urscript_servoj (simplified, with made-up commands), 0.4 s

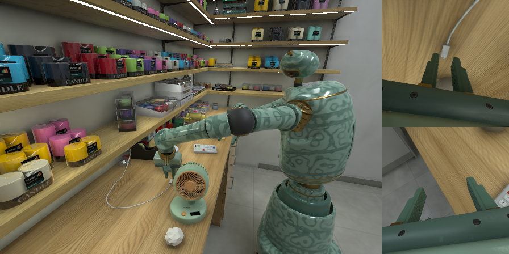R joints 76 4 -73 108 -146 74 -9, 418 198 121, 9 76 -65, 99 -11 1, 70. L joints -54 114 44 68 -77 76 81, 549 524 40, 10 -23 -97, 91 40 -1, 22. Torso joints 182. Camera 102 1086 526, 49 -80 -34, -85 -52 1
right: servoj([1.3290, 0.0658, -1.2788, 1.8842, -2.5549, 1.2862, -0.1535])
right: rq_move(93)
left: servoj([-0.9441, 1.9846, 0.7641, 1.1827, -1.3369, 1.3196, 1.4096])
left: rq_move(204)
set_torso([0.182])

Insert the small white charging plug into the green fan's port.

right: servoj([1.3281, 0.0656, -1.2790, 1.8828, -2.5541, 1.2851, -0.1546])
left: servoj([-0.9752, 2.0293, 0.6723, 1.1648, -1.2049, 1.2079, 1.3900])
